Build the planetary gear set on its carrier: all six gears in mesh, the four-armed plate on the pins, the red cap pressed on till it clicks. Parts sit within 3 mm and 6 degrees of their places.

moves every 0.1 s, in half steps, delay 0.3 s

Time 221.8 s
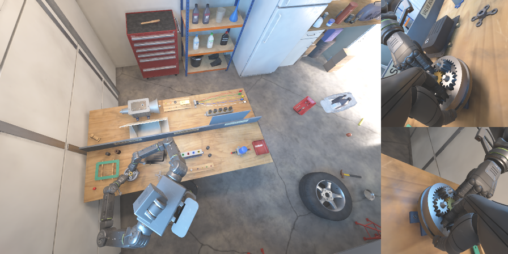C568 R383847285489599506445499417011t513523604i512556605m506537555r491535549l481534544e467794331 L367847262489599505445499417011t513478604i513445605m506463555r491465549l482466544e374787171

R506436508492516500500t500488500i500511500m500500502l501500501 L506420500500488492500t500511500i500489500m500500502r500500502
R510446516486526498500 L522420503501478484500m499500502
R514456521480534498500m500500502r500500502l500500501 L539424504500470479500l501500501
R517464526478540497500m500500501l500500501 L555434504501464475500r500500501l500500501
R520470529476542497500l500500501 L570444505502462473500m500500501l500500501
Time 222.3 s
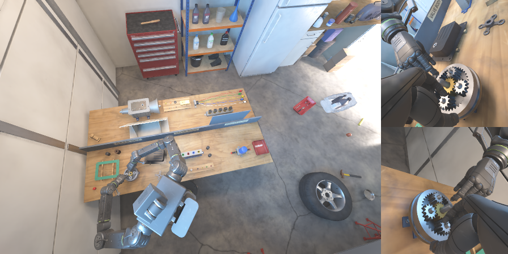C568 R383837286490599504441497420025t513514605i512566605m506536561r491534553l482533548e468791333 L368835262492600505448500414023t513485604i513436605m506463561r491466554l482467548e372784170

R520472531476544497500r500499501 L578456505503462471500l500500501
R519474533476544497500l501500501 L584464505501462471500
R521474534476544497500 L586472506501460471500l501500501
R521476534478542497500 L588478506500460473500
R521476534478542497500l500499501 L590482507502460473500
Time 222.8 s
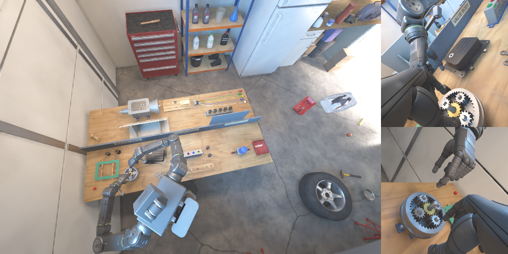C568 R387830291491599490420487441030t513510605i512569606m505536562r491534555l482533549e477790337 L381823263508599506473508404028t513489604i513432605m505463562r491466556l482467549e373782165

R524478532478542497500 L591486505503462471500
R523478534476544497500 L591490505503462471500
R524478532476544497500 L591492505501462471500
R524478532476544497500 L591496505500460473500
R523480534478542497500 L591500505500460473500
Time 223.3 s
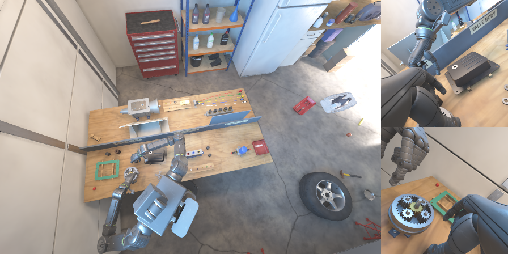C568 R391825298488596477406481472030t513510605i512569606m505536562r491533556l482533550e487789339 L399819265525596511502511401028t513489604i513432605m505463562r491466556l482467550e376787163

R523480534478542497500 L592504505502460473500
R524482532478542497500 L592508505503460471500
R524482532476544497500 L589512502503460471500
R524482532476544497500 L585518503502462473500
R524482532476544497500 L573526501501466477500
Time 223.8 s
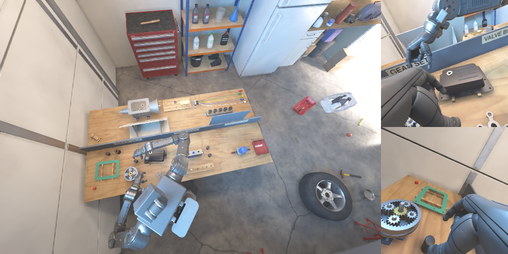C568 R395820305480592466402481505030t513510605i512569606m505536562r491533556l482532550e498787340 L419819266539590521532508406028t513489604i513432605m505463562r491466556l482467550e386799165

R524482532478542497500 L556530501500472481500
R525482533478542497500 L534526498500480487500
R524482532478544497500 L517516499
R524484532478544497500
R522484532478542497500
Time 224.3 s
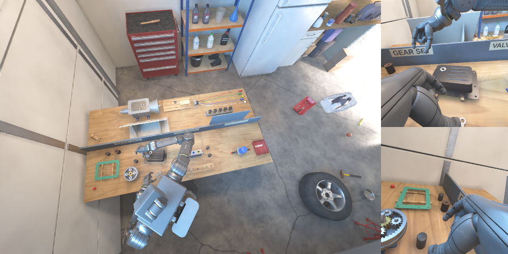C568 R400817312470586458409487538030t513510605i512569606m505536562r491533556l482532550e507786339 L434823267548582532555501417028t513489604i513432605m505463562r491466556l482467550e404812165

R520486529480538498500e526494496
R518488522482532499500
R514492515488522498500
hold
hold
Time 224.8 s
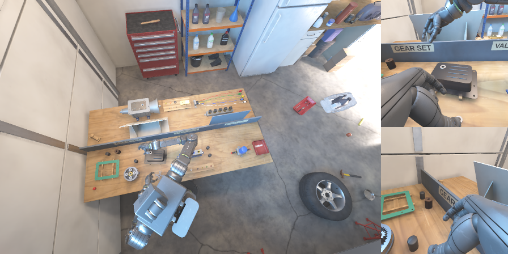C568 R404813319459579455424497565030t513510605i512569606m505536562r491533556l482532550e514785337 L435825268548581534558500418028t513489604i513432605m505463562r491466556l482467550e408814164

R501498498
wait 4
R501498496 L501500496
hold
hold
R501500496
hold
hold
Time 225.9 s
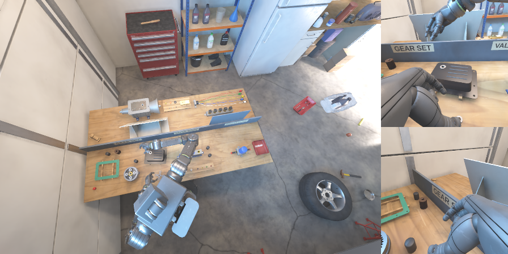C568 R405812321456578455429500570030t513510605i512569606m505536562r491533556l482532550e516784337 L435825268548581533558500418028t513489604i513432605m505463562r491466556l482467550e408814164

hold
B500502501
B499507505
B499511508
L499498491 B499509506
hold
L502500501
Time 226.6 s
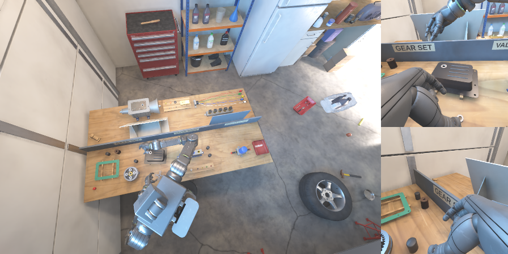C568 R404813319456577454428500570030t513510605i512569606m505536562r491533556l482532550e514784336 L434825266548581534558500419028t513489604i513432605m505463562r491466556l482467550e408814163

L505500506500500500500
hold
hold
hold
hold
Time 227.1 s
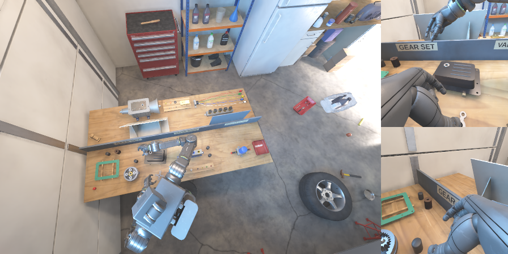C568 R402813316456578454428500569030t513510605i512569606m505536562r491533556l482532550e512784334 L433825264547581534559500419028t513489604i513432605m505463562r491466556l482467550e407814159

hold
hold
L502524501
L504550499
L504578499
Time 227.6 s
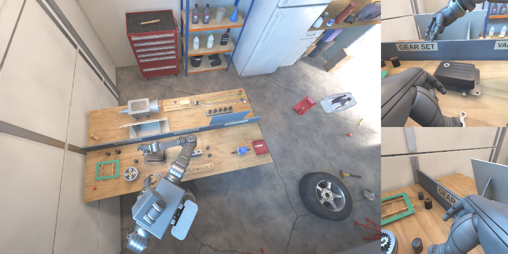C568 R402813316456578454428500569030t513510605i512569606m505536562r491533556l482532550e512784334 L433825263548581535559500419028t513489604i513432605m505463562r491466556l482467550e407814159

L504592499
L504590499
L503576497
L503548497
L501524496
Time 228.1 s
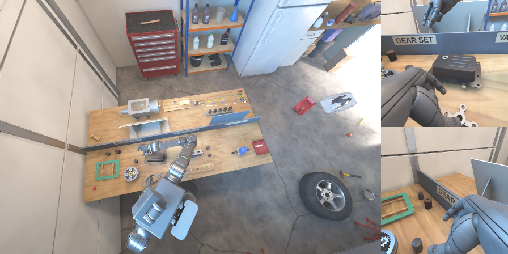C568 R402813316456578454428500569030t513510605i512569606m505536562r491533556l482532550e512784334 L434838264548581534559500419028t513489604i513432605m505463562r491466556l482467550e410814157

hold
L501502498
hold
hold
L508514509
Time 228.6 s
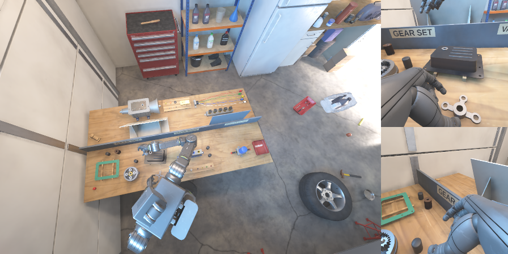C568 R402813316456578454428500569030t513510605i512569606m505536562r491533556l482532550e512784334 L434846264548581534559500419028t513489604i513432605m505463562r491466556l482467550e413814155

L515530519500498500500
L519542527500496500500
L520546529e527518529
L516542524502496501500e521514525
L512538516t500497500i500503500
L506532508t500495500i500505500
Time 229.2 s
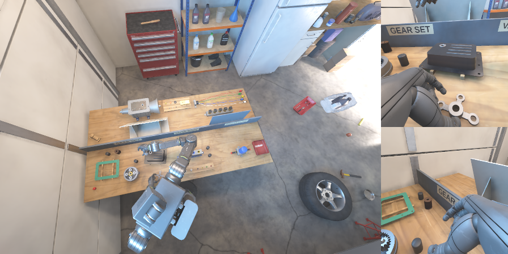C568 R402813316457578454428500569030t513510605i512569606m505536562r491533556l482532550e512784334 L436851267547581535560500420028t513489604i513432605m505463562r491466556l482467550e415816158

L504528501
Lt500495500i500505500
Li500505500
L501502498t500496500
Lt500497500i500505500
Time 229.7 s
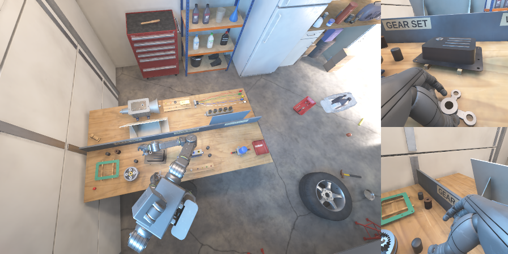C568 R402813316456578454428500569030t513510605i512569606m505536562r491533556l482532550e512785334 L438859270547581536561500421022t513485604i513437605m505463562r491466556l482467550e419818161

Lt500496500i500505500
Lt500501500i500505500
Lt500498500i500503500
Lt500491498i501508497m500500498r500500498l500500499
Lt501484496i502513495m500500497l500500498
Lt501483496i502515495r500500497
Lt501483496m500500497l501500498
Lt501484496i502515496m500500497r500500498l501500498
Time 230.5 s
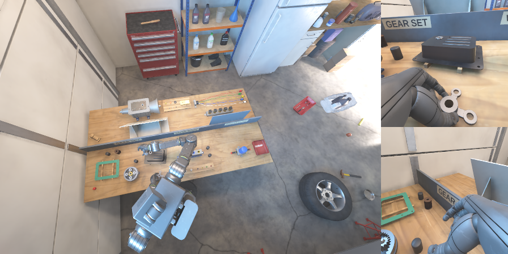C568 R402813316456578454428500569030t513510605i512569606m505536562r491533556l482532550e512785334 L438859270547581536561500421015t513482604i513443606m505463562r491466555l482467550e419818161

L501484498r500500498
L501458498m500500497r500500498l500500498
L492428498500498500500
L478406497500492500500m500500498r500500498l500500498
L454402499500488500500m500500498r500500498
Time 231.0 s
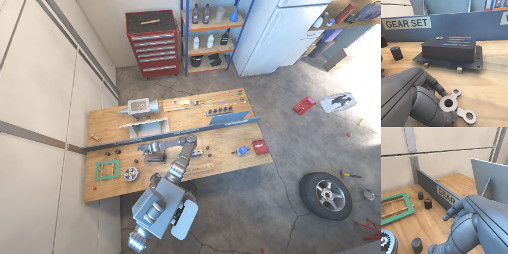C568 R402813316456578454428500569030t513510605i512569606m505536562r491533556l482532550e512785334 L438858270547581536561500421013t513480604i513444605m505463557r492467552l483467546e419818161

L427408500500484500500e458488506
L401422501500484500500e441482507
L384436502500482500500m500499499r500499499l500499499e436478505
L374450501500482500500e436474503
L370460500502482501500e437472501
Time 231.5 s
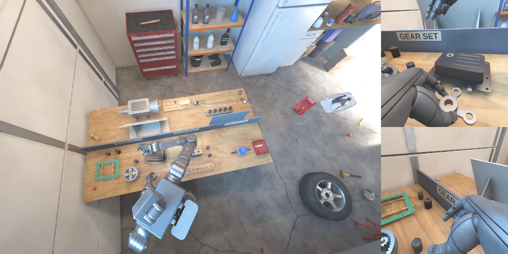C568 R402813316456578454428500569030t513510605i512569606m505536562r491533556l482532550e512785334 L429840271544581539566500425013t512480604i513444605m505463554r492467549l482467544e415817161

L368468499502482501500
L368476501499482502500t503484496r500499499l500499499
L367480503499482502500
L368484501500482500500
L380490501502484501500
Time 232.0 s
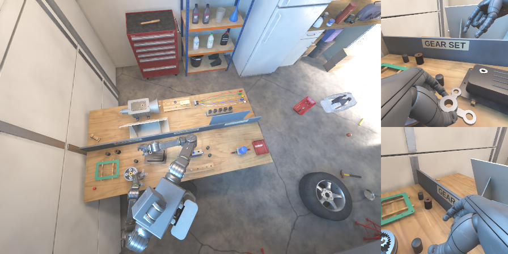C568 R402813316456578454428500569030t513510605i512569606m505536562r491533556l482532550e512784334 L403831272539581544575500434014t512480604i513444605m505462553r492466548l482466543e402812162

L402500499502486501500r499499499
L434504498501490503500
L465506498499494502500
L486502498
hold
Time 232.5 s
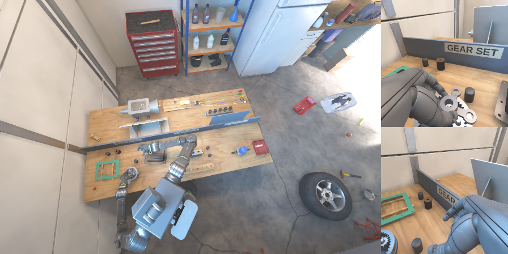C568 R402813316457578454428500569030t513510605i512569606m505536562r491533556l482532550e513784334 L378830273534581549582500443014t513480604i513444605m505462553r491465547l482465542e393807164

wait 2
L501500498
L501504498
L503508497
L503512497
L503512497
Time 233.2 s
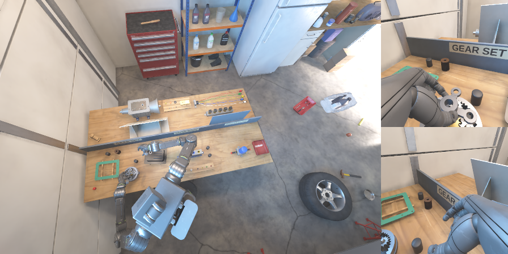C568 R402813316457578454428500569030t513510605i512569606m505536562r491533556l482532550e513784334 L374830273532581549583500444014t514480604i513444605m505462553r491464547l482465542e392807164

L501512498
L501510498
L501510498
L501512498
L501512498
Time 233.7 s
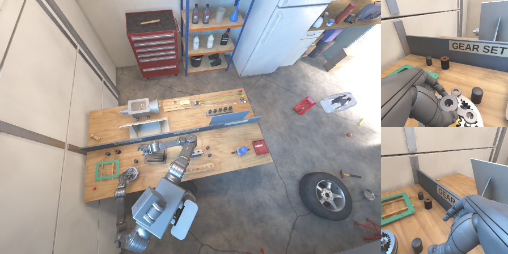C568 R402813316456578454428500569030t513510605i512569606m505536562r491533556l482532550e513784334 L375833273532581549583500444014t514480604i513444605m505462553r491464547l482465542e393807164

L501512496
L501512496
L503512499
L503512499
L501512498
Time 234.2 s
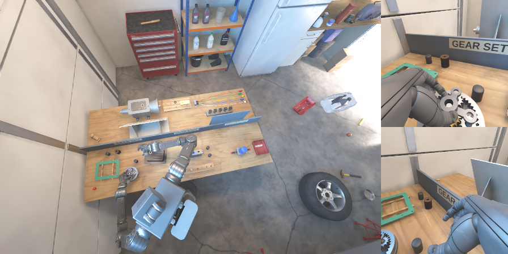C568 R402813316456578454428500569030t513510605i512569606m505536562r491533556l482532550e513784334 L374836273532581549583500444014t514480604i513444605m505462553r491464547l482465542e394808164

L501512498
L501512498e496496499
L501510498e496496499
L501510496
L501512498
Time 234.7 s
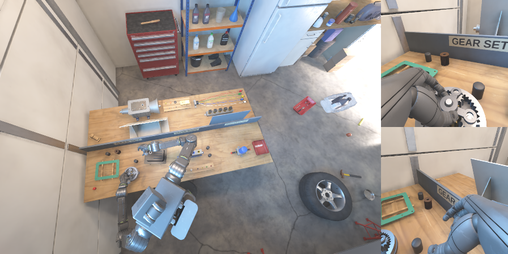C568 R402813316456578454428500569030t513510605i512569606m505536562r491533556l482532550e513784334 L374838273532581549583500444014t514480604i513444605m505462553r491464547l482465542e395808164

L501510498
hold
hold
hold
Lt500492498i500508498
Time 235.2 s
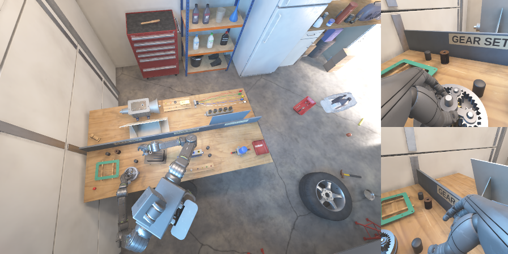C568 R402813316456578454428500569030t513510605i512569606m505536562r491533556l482532550e513784334 L374841273532581549583500444014t514480604i513444605m505462553r491464547l482465542e395808164

L503500499t499500500i499500500
Lt500501500i500499500
Lt500501500i501498500
Lt500502500i501498500
Lt500503500i500498500
Lt500505500i500495500m500501503r500500502l500501503
Lt499503500i499495500m500501506r500501503
Lm500502506r500502506l501502505
L501484498m500500505l500501502
L501460498m500500504r500500503
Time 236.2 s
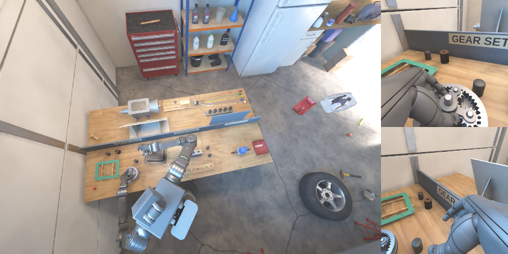C568 R402813316456578454428500569030t513510605i512569606m505536562r491533556l482532550e513784334 L375841273532581549583500444020t514484604i513439605m505462554r491464547l482465543e395808164

L490444493500498500500t500501500i500499500r500500503l500500501
L474444482503494499500
L447460467503486499500i500499500
L418478454504476499500l501500501
L398494444504470499500l501500501
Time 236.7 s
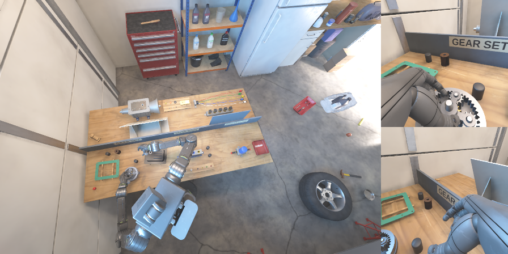C568 R402813316456578454428500569030t513510605i512569606m505536562r491533556l482532550e513784334 L374836273532581549583500445023t513486604i513436605m505464562r491466553l481467547e394807164

L387502438504466499500l501500501
L386504436504466499500l500500501
L384506435504466499500l500500501
L384508435504466499500l500500501e490486484
L383510437504466501500e488486490
